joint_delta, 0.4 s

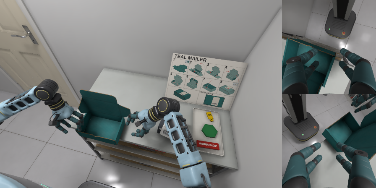R joints 39 59 -38 102 106 -87 -22, 427 -198 932, -16 62 -77, 63 67 40, 37, tips 18 -27 131, 19 26 131, -19 26 131, -19 -26 131. L joints 48 38 -52 118 82 -102 -5, 362 84 922, -20 -26 -94, -31 93 -19, 54, tips 19 35 131, 19 -35 131, -19 -35 131, -19 35 131. Torso joints 686. Base. Camera 148 -316 1548, 61 17 -78, 25 -97 -1

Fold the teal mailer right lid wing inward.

R498424527231683469578495t500503500i500496500m500496499r500504500 L697299258356392515460518t500512500i500488500m500488500r500512500 B500500500
